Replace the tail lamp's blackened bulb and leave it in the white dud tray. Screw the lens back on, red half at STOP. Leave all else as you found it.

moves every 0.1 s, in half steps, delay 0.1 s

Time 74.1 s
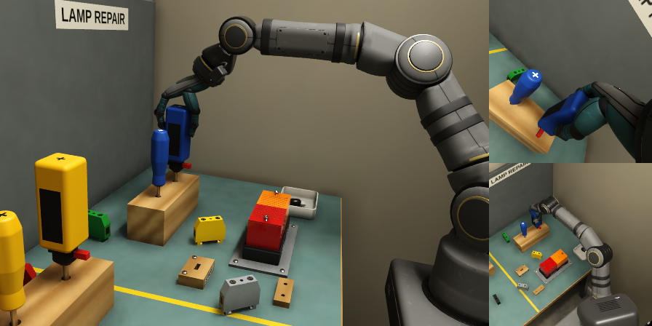C519 R475551446500600500403500526040t512512604i520564606m505565605e577510425

Rt501513499i500494499
R500498500t501513498i500493499m500494498
R500484500i499492499m500493498
R500464500
R499432502
R500406500
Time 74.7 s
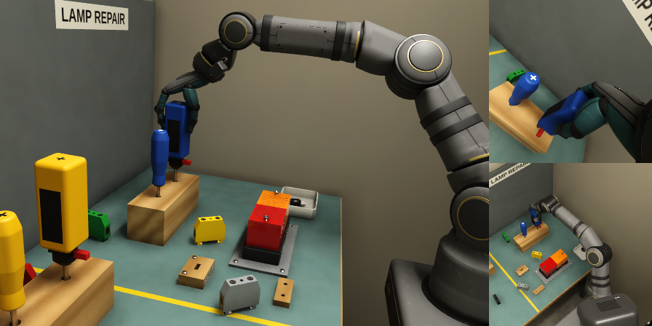C519 R475548446500600500403500526037t513514604i520564605m506564605e577510425

R501388498e468514492
R509388492e467512486
R531412471
R559442445
R581470424500498500500
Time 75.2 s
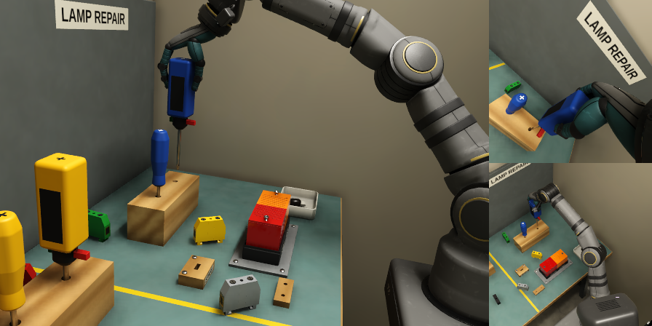C519 R477527444500600500403500526037t513514604i520563605m506564605e573511423

R590488416
R586498418500498500500
R579500423500498500500e588444391
R570508431498498496500e554456337
R563508440e521478305
